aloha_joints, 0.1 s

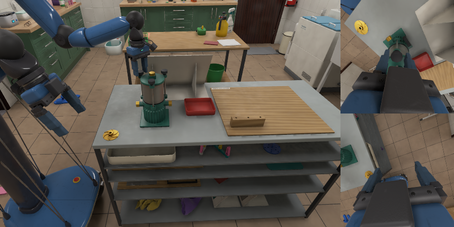R joints 7 -6 133 0 -102 0, 448 -261 328, 43 -5 -90, -11 -99 0, 94. L joints -3 26 83 0 -108 139, 584 191 260, 0 0 -100, 70 72 0, 43. Torso joints 845. Base. Camera 729 -718 682, -1 80 -59, 100 0 -1
[-0.048, 0.449, 1.443, -0.002, -1.889, 2.419, 0.46, 0.126, -0.103, 2.330, 0.007, -1.777, -0.008, 1.00, 0.845, 0.000, 0.000, 0.000]

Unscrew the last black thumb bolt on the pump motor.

[-0.049, 0.447, 1.446, 0.000, -1.890, 1.944, 0.46, 0.126, -0.103, 2.330, 0.008, -1.777, -0.008, 1.00, 0.845, 0.000, 0.000, 0.000]
